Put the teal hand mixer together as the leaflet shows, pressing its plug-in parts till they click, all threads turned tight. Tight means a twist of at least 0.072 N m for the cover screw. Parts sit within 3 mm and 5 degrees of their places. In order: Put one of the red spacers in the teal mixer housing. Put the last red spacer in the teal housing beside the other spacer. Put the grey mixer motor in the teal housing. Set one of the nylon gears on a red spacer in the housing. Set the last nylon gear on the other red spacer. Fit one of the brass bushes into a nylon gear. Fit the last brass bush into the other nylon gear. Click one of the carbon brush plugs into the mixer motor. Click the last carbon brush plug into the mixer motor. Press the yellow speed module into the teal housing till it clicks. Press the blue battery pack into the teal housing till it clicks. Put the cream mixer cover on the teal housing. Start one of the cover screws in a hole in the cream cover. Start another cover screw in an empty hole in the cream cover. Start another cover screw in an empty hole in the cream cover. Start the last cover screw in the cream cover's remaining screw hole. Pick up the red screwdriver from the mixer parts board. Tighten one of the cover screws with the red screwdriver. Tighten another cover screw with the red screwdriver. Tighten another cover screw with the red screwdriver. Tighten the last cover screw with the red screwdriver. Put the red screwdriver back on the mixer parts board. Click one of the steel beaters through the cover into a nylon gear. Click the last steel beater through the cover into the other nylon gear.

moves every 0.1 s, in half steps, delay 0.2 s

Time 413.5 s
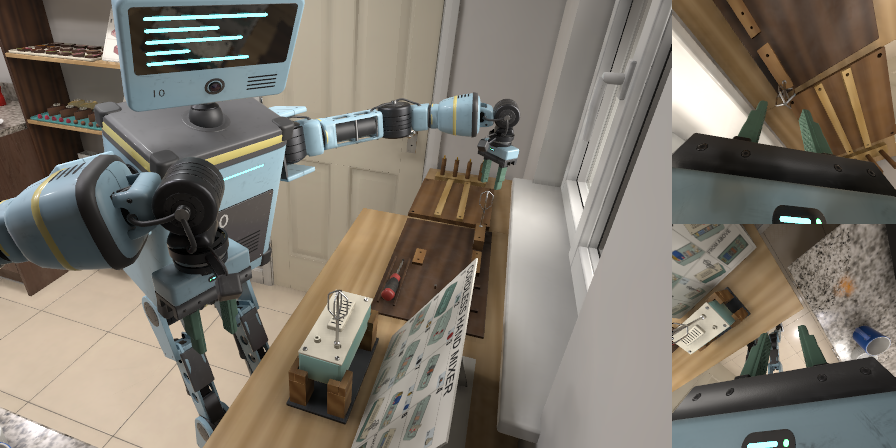C531 R460615362500600500434500424039e384577362 L619645557500600500456500590046e544600570

hold
L499504498
L494524495
L489546491
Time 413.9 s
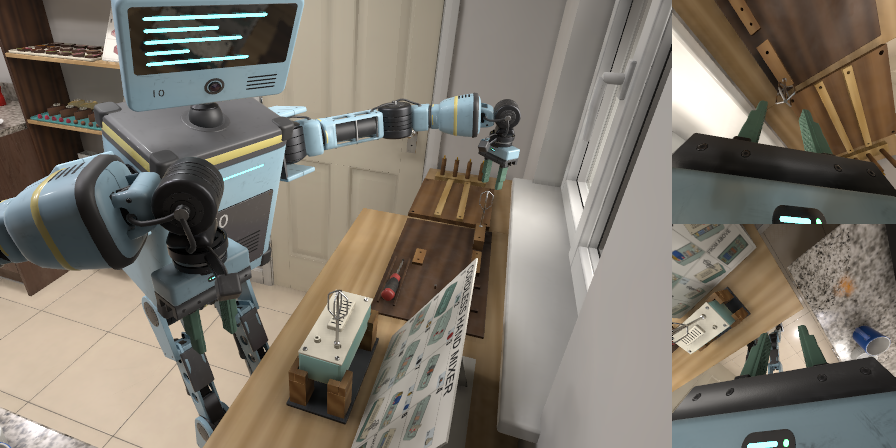C531 R460615362500600500434500424039e384577362 L620645558500600500456500590046e545600569

L492554494
L498548499498502501500
L500542500
L500538500500500500500
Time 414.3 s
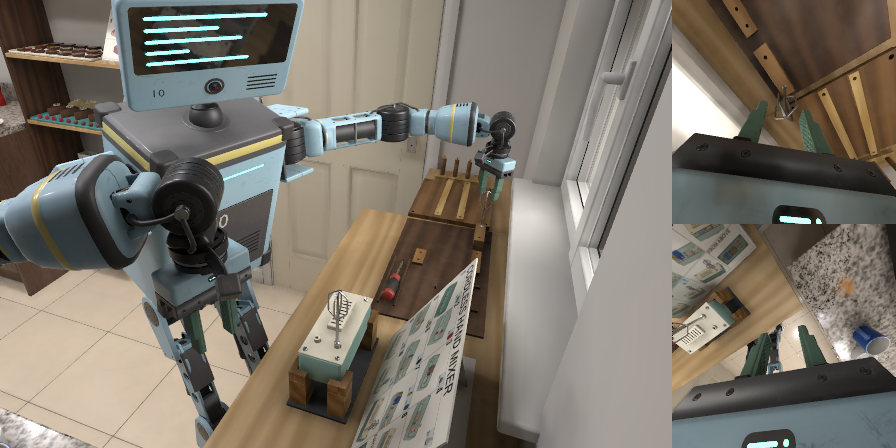C531 R460615362500600500434500424039e384577362 L619655557500600500456500590046e543603572

L500532500
L500526500
L500514500
L500504500
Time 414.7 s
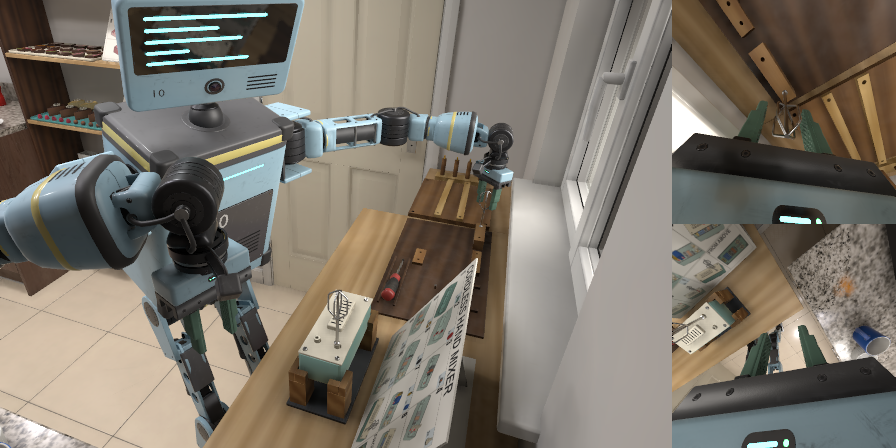C531 R460615362500600500434500424039e384577362 L619663557500600500457500590046e543606573

hold
L500500500500500500460
L500500500500500500460
L500500500500500500460
L500500500500500500471
